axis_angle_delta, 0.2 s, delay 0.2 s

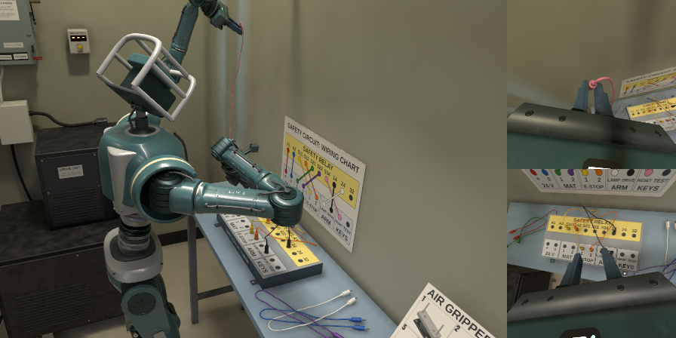R 362 -58 1142, 54 21 -81, 35 -94 0, 36. L 490 405 1599, 83 1 -56, -27 -87 -41, 13. Base. Camera -130 -1184 1774, 37 83 -42, 92 -39 3

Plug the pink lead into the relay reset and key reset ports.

left position: 0.0 -0.6 0.0; rotation: -0.85 0.22 -0.47 0.5; gripper: 0.0
base: 0.0 0.0 0.0
